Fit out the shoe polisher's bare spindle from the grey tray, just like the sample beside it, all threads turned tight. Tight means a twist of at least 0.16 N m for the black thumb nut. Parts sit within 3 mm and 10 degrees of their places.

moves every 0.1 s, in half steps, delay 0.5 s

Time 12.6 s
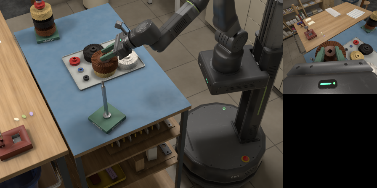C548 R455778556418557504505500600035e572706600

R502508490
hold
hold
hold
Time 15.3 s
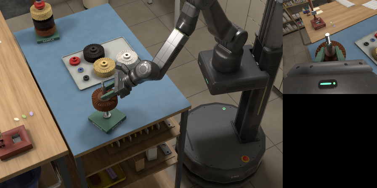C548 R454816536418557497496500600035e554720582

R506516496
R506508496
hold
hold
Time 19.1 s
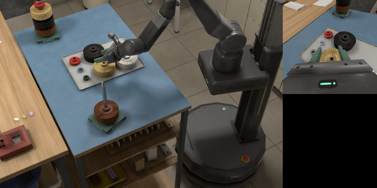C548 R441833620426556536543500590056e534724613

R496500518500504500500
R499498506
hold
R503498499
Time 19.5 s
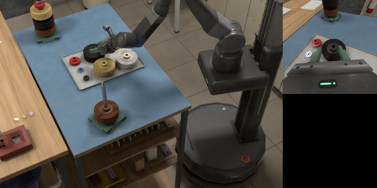C548 R435835638430556544553500585056e529728620

hold
hold
hold
hold
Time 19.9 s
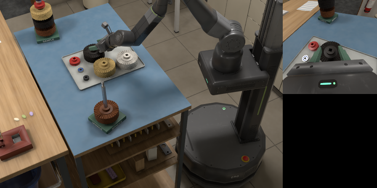C548 R434835641431556546555500583056e528729622

R502498496
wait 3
R497508503
R491518505
R487524510
R487526510
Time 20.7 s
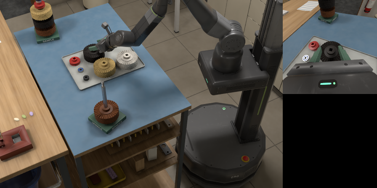C548 R434835641431556546555500583056e528729622

R490522509
R493516506
R497508503
hold
hold
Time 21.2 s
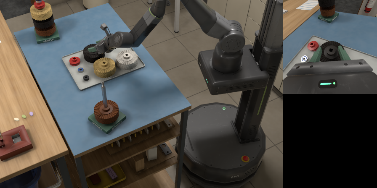C548 R432838642431556546555500583056e525732623

hold
R502498501502500501460
R502498501502500501460
R503498499500500500460
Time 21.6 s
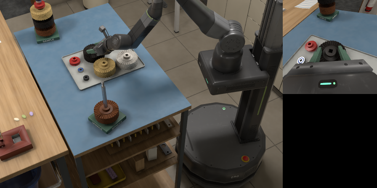C548 R430842644431556546555500583056e522735624

hold
hold
R503498499500500500460
hold
hold
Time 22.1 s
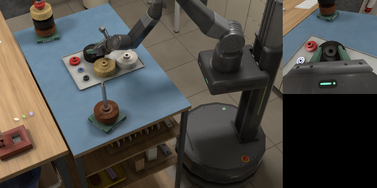C548 R430842644431556546555500583056e522735624

R502490501
R502476501
R503454499
R503430493
R505416483
R510414467500498500500
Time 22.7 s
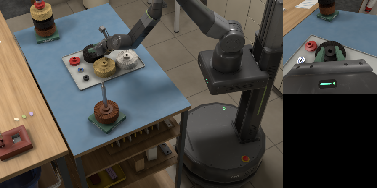C548 R430842644431556546555500583035e522735624

R515422447
R519428427502496501500
R520432415502496501500
R522432411499496502500
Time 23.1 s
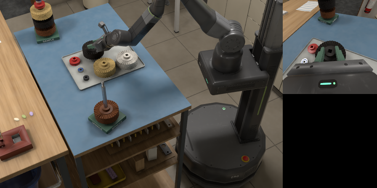C548 R430834643431556546555500583035e527730623

R522432411499496502500
R523434414500496500500
R522436411500496500500
R523440409500494500500
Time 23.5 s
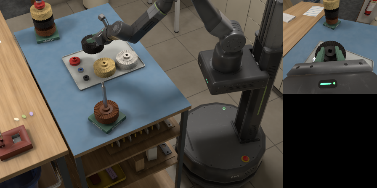C548 R433817633430556544554500584035e538721616

R523442408500494500500
R524446406500496500500
R523452403500496500500
R524458401500496500500
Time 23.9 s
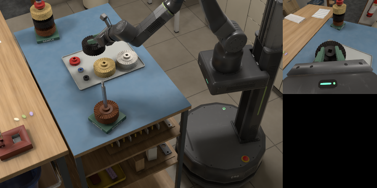C548 R437803613429556542551500586035e549715607

R526462402499496502500
R527464400499496502500
R526468398500496500500
R526472398500494500500
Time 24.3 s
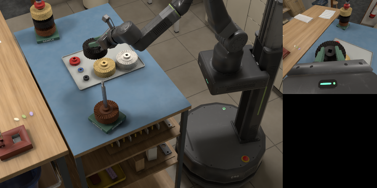C548 R442790593427556539548500588035e557712600

R526474398500494500500
R526472402
R522480411499496502500
R519494427
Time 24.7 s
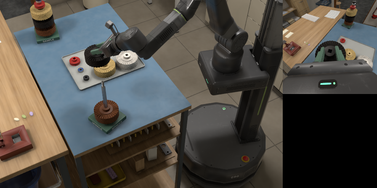C548 R447782571426556537545500589035e561712592

R514504449
R508510471500500500500
R505510489
hold
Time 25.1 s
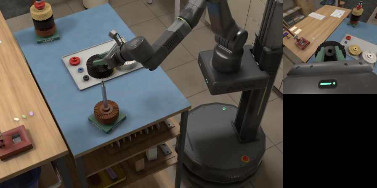C548 R452777549425556535542500591035e563715583

hold
hold
hold
hold
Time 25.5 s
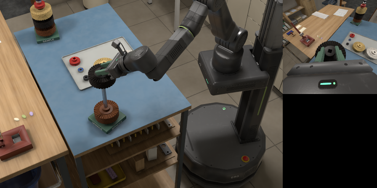C548 R455777536424556534541500591035e562718576

R502496505
R501496507
hold
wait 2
R502510501
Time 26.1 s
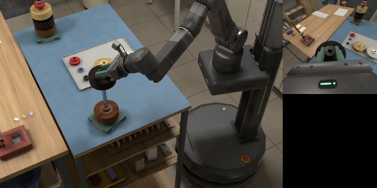C548 R455778536424556534541500591035e562719576

R504522502
R504532502
R502536501
R502542501
R504544502
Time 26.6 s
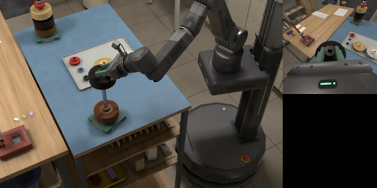C548 R455778537424556534541500591035e562718576

R504552502
R503568499
R504582500
R505592498
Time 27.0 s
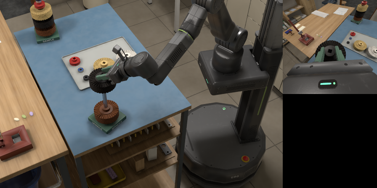C548 R455785536424555534541500591035e561720575

R505586498
R507570499
R507552499
R505538498
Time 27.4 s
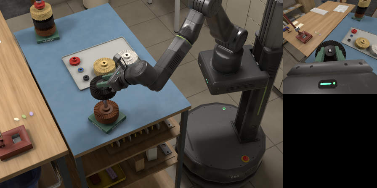C548 R454796537424555534541500591035e558723572

R505526498
R505518498
hold
R507502499
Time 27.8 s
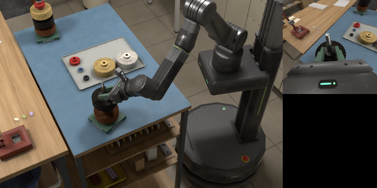C548 R454814537424555534541500591035e553729568

hold
hold
hold
R505502498501500498521
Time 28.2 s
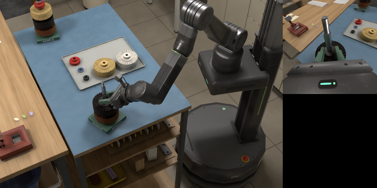C548 R454821537424555534541500591035e550732566

hold
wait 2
R504498502
hold
R509494500
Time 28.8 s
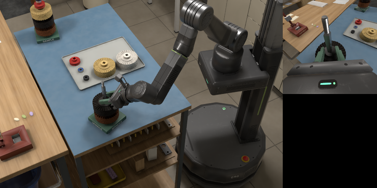C548 R454821537424555535542500591035e550732565

R519490496
R536482494
R554476497
R561482525498498499500
R556494562
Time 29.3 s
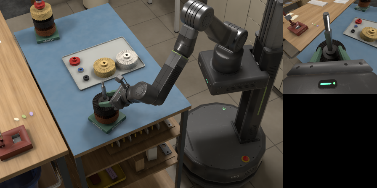C548 R455821536424556534541500591056e551732565

R542504593
R533508604
R518510607500498500500
R502510608
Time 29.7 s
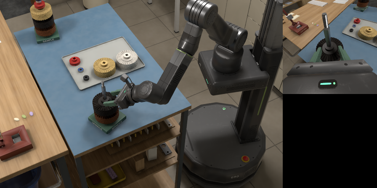C548 R462818535424556534541499591056e555729566

R485510609501498498500
R470512607
R463512604
R461512603498498499500
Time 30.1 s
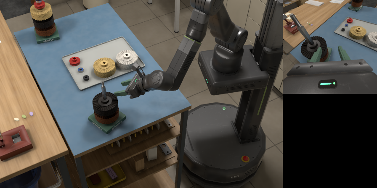C548 R472819552424556533540500592056e560720576

R459512602
R461512603
R461514599500498500500
R461518592
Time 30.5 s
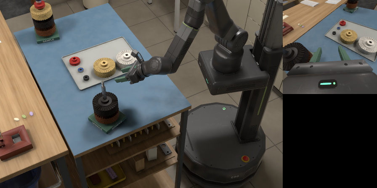C548 R469821574424557532538500592056e557716589

R466528577
R471538551
R479538528
R488528512
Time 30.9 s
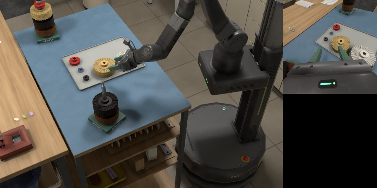C548 R460824596424557531538500593056e549715602

R494516504
hold
hold
hold
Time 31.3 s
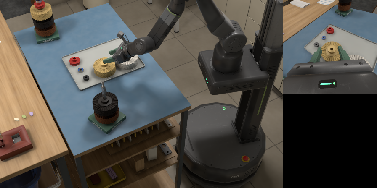C548 R452831613424557530537500593056e541719612

hold
hold
hold
hold
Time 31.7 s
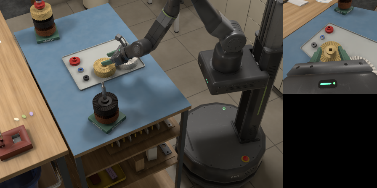C548 R450835614424557530537500593056e536722613

R503498499
R503498497
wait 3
R497508503
R489518506
R483524508
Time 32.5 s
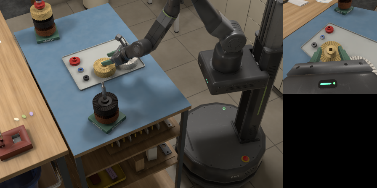C548 R450835614424557530537500593056e537722613

R485526509
R489522506
R491516505
R495506502
R500502500
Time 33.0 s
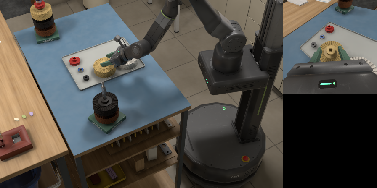C548 R449838615424557530537500593056e535724613

hold
hold
hold
R502498501500500500460
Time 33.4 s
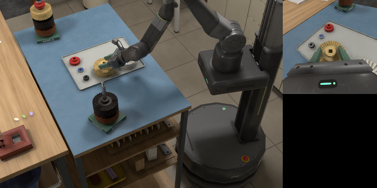C548 R446842616424557530537500593056e530728614

R502498501500500500460
R502498501500500500460
hold
R502498501500500500465
hold
R502490501
R503478499
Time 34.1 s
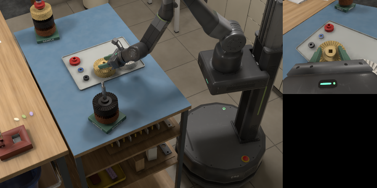C548 R446842616424557530537500593056e530728614

R503456493
R504434480500502500500
R506422461500504500500
R506420442502508501500
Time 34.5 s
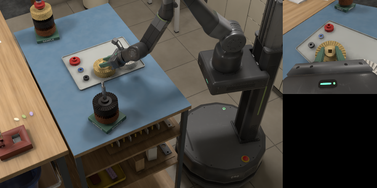C548 R446842616424557530537500593035e530728614

R507420429502510501500
R512422424499510502500
R512422424499510502500
R511422426500510500500
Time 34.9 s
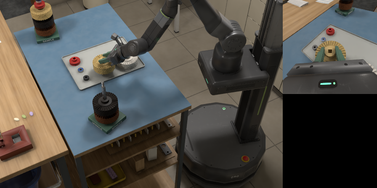C548 R446832613424558531538500593035e536723613

R511422426500510500500
R511422426500508500500
R511422426500508500500
R510422428500510500500
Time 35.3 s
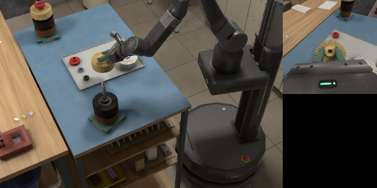C548 R448815598426557536544500590035e547717602

R510422428499510502500
R511422426499510502500
R511428426500508500500
R510440423502508501500
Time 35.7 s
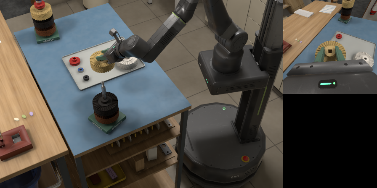C548 R449801584429558540549500587035e556714594

R509460421
R510482419
R512498424
R509506434
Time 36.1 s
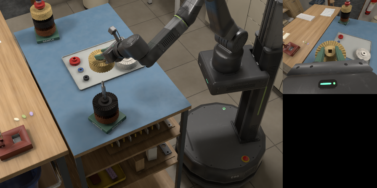C548 R451782565432558545556500583035e560714588

R507508450
R504508471
R504506486
hold
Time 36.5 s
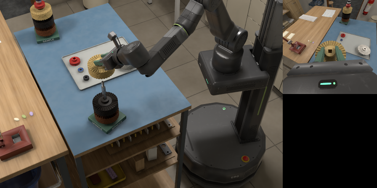C548 R453776547433557548558499581035e559719578

hold
hold
hold
hold
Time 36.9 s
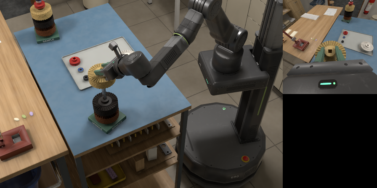C548 R454778538433557548558500582035e558723571

R502496505
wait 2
R501498503
hold
R501500503
R503508503498504499500
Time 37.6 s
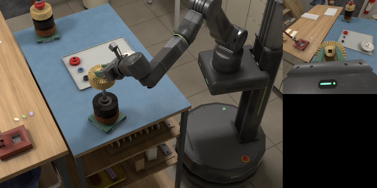C548 R454778537433557548558500582035e558724571

R503518503
R503528503500502500500
R503534503
R504538502
R502540501
R501548503
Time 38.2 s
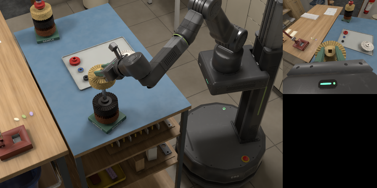C548 R454779538434557548559500581035e557724570

R501554503
R503558503
R504556502
R503546503
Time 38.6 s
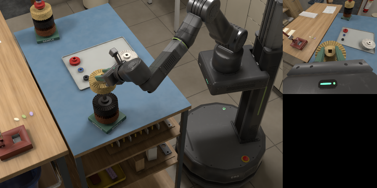C548 R454786538434557549559500580035e556726569

R503532503
R503522503
R501514503
R502506501
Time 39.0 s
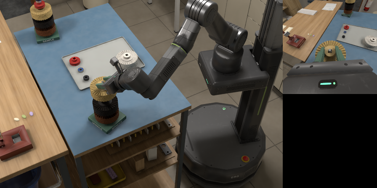C548 R454798538434557549559500580035e554729566

hold
hold
hold
hold
